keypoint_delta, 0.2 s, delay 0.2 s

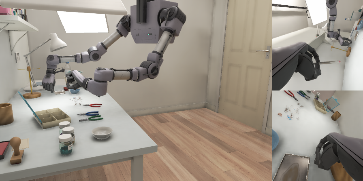R -609 348 1432, -1 100 6, 6 6 -100, 0, tips 16 42 108, 21 49 109, 5 44 65, -12 42 57, -28 39 53. L -375 210 1068, -93 36 12, 20 74 -64, 0, tips 15 -39 108, 21 -53 109, 5 -44 66, -12 -41 58, -27 -39 53. Base. Camera 1108, 0 23 97, 100 0 0

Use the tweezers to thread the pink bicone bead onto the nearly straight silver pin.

R503496491500499500500499500t501502499i500498499m500499500r500500500l500500500 L500500500t501497499i500503498m500501500r500500500l500500500 B500500500
